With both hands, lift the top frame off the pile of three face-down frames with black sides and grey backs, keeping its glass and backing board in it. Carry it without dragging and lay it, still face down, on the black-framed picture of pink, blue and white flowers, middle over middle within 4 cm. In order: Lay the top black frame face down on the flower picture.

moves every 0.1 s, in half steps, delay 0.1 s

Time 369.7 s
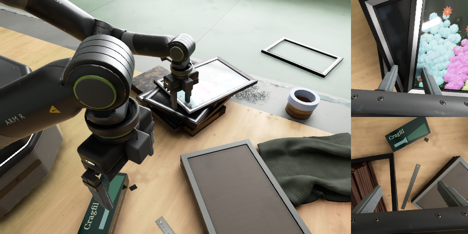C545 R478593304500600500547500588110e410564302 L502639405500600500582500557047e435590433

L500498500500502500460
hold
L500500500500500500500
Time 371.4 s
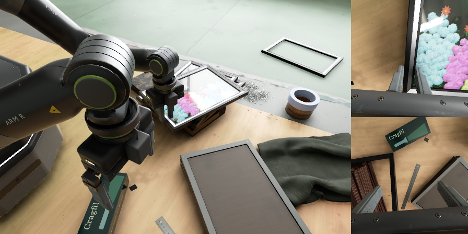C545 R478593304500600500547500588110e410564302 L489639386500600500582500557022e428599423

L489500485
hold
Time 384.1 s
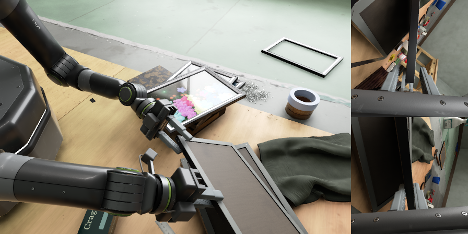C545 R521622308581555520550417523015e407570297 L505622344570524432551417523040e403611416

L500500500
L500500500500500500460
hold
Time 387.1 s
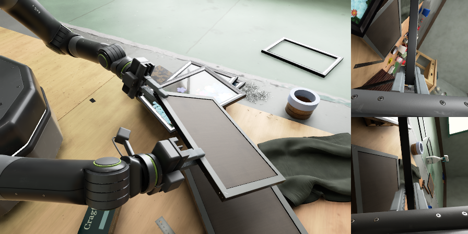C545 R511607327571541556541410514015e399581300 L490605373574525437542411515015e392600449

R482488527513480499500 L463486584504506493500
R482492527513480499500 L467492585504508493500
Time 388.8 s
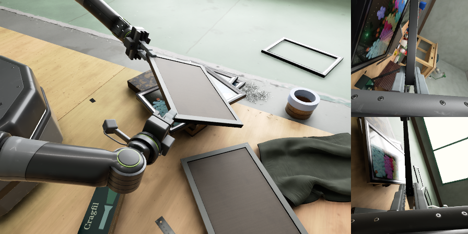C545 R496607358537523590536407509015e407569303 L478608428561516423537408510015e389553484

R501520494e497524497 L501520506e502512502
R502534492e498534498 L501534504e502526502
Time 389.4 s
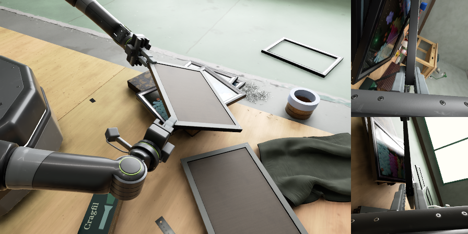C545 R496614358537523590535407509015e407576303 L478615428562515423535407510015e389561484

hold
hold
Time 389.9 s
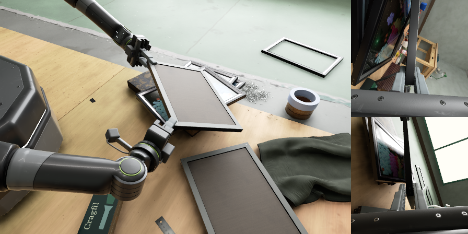C545 R496614358537523590535407509015e407577303 L478615428562515423535407510015e389561484

hold
hold
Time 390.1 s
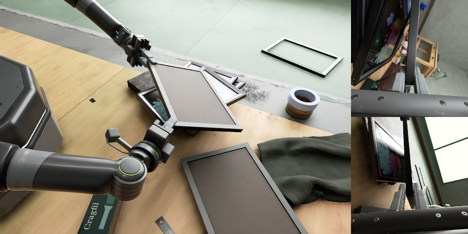C545 R496614358538523590535407509023e407578303 L478615429562516423535407509015e389561484

hold
L502500500500498502500
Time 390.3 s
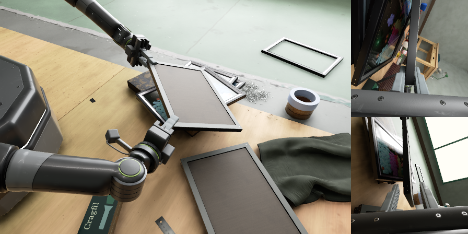C545 R496614357538523589535407509040e406578303 L478615429562516423535407508015e389561484

R501502496500500498500 L504498501502500502500
R506498489 L507492506503504503500
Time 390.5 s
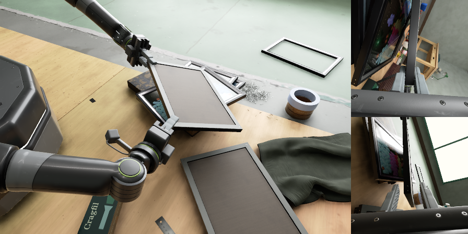C545 R496615357538523589535407509040e406578303 L478615429562516423535407508015e389561484

R513492478499502496500 L513492515505508503500
R517486471497504493500 L518496529504514501500
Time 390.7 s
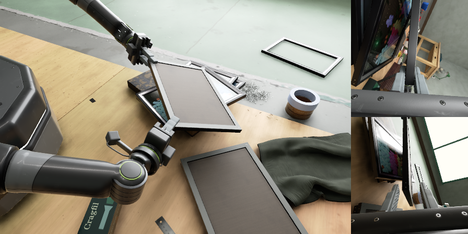C545 R497614355539523589534407509040e407576302 L479614430560518422536407505015e391559484

R521482462495506493500 L519506537503518497500
R525476452494506490500 L515518536500516490500
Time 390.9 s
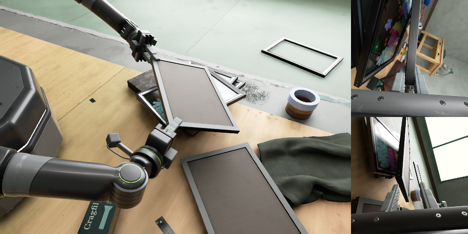C545 R499612352541523588532406510040e407577300 L481614434554519418536407501015e394558484

R528474449494506490500 L510530531499514485500
R525474450496506491500 L509536526500510482500
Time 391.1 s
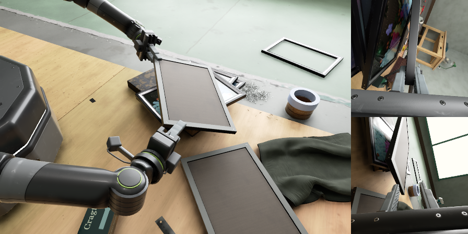C545 R501610346544524587529405511040e407577298 L482617438548517414531405499015e396563482

R520478457498506491500 L507538524500508480500
R515482468497504493500 L506540522500508480500
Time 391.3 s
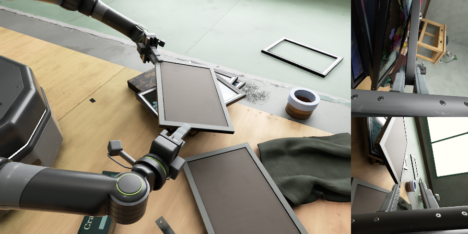C545 R504607341546524585526404512040e408576295 L483621441545514412524403497015e398571478

R511488480 L504542517500506480500
L505544513498504479500
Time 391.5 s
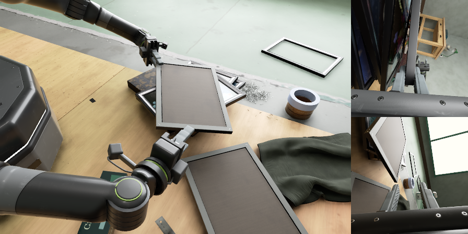C545 R506605338548524585524404513040e408576294 L483625443542510410516401496015e402578474

L506542510496502481500
L505536505495500485500
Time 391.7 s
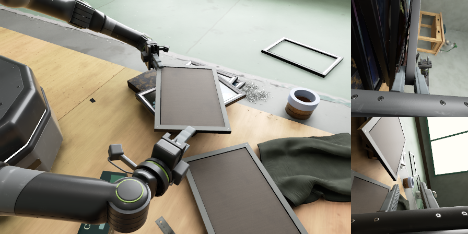C545 R506605337548524585525404513040e409574293 L484630444541506409508400497015e407584469

L502528502496498489500
L502520500495498493500
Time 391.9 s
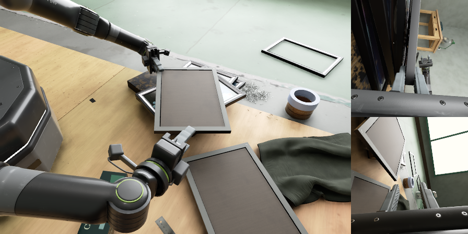C545 R506605337548524585525404513040e409575293 L484634445541503409503400498015e412588463

L502512500
hold
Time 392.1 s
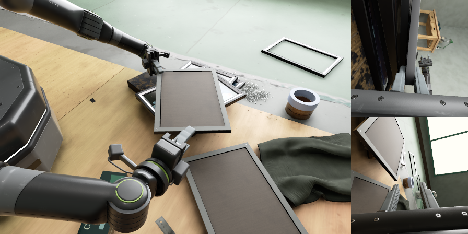C545 R506605337548524585525404513040e409575293 L484635445541500409501400500015e417591459

hold
hold
L502502500500498498510
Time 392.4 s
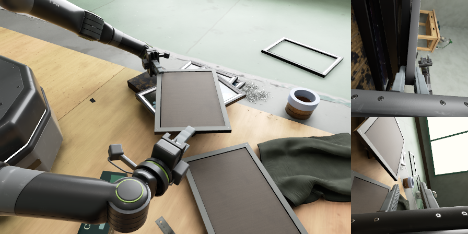C545 R506605337548524585524404513040e409575293 L484636445541500409501400500015e418591458

L502502500500498498507
hold
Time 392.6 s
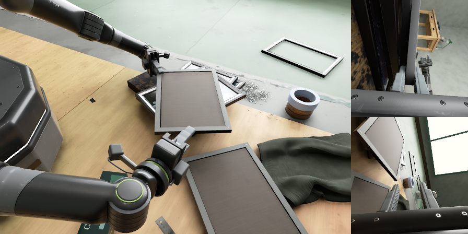C545 R506605337548524585525404513040e409575293 L484636444541500409500400500015e418591458

hold
L502502502500500500500
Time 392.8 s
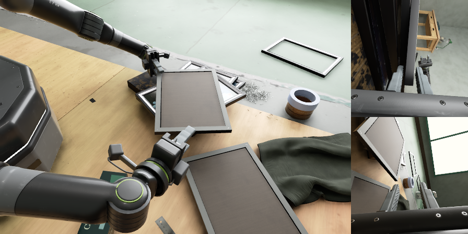C545 R506605337548524585524404513040e409575293 L484636444541500409500400500025e418591458

hold
L487502501
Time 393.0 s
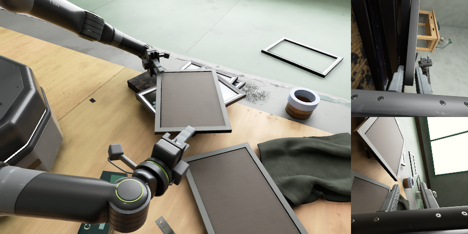C545 R506605337548524585524404513040e409575293 L484636445541500409500400500022e418591457

L465502501
L444494502
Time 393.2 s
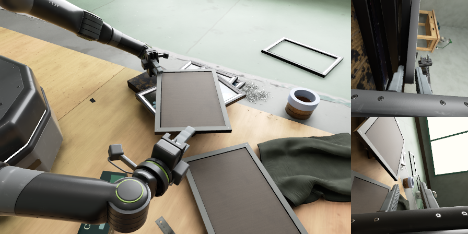C545 R506605337548524585524404513040e409575293 L482636445541500409500400500022e416591458

L432482502
L440460501500500500528
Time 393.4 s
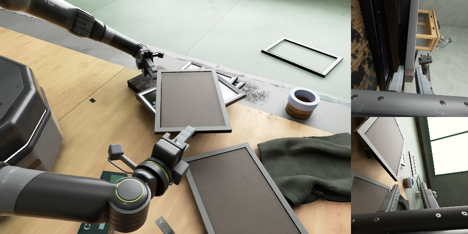C545 R506605338548524585524404513040e409575293 L475635445541500409500400500022e407590463

L463434500
L482422500
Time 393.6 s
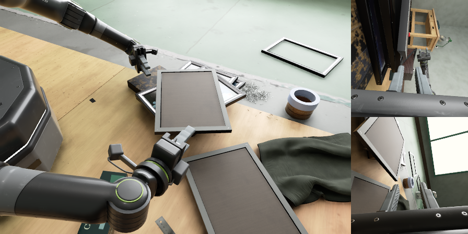C545 R506605338548524585524404513040e409575293 L469629445542500409501400500022e397585470

L490426498
L495448497
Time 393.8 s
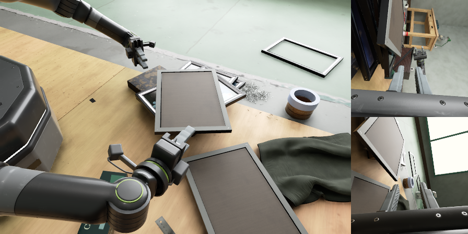C545 R506605337548524585524404513040e409575293 L468621445541500409501400500026e392576477

L498478500
hold
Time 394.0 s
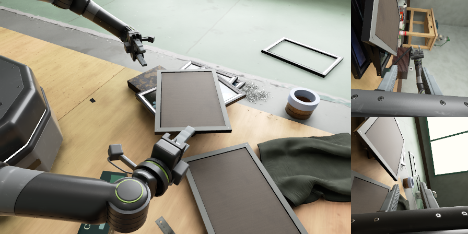C545 R506605337548524585524404513040e409574293 L467616445541500409501400500050e391570480

L500500500
hold
hold
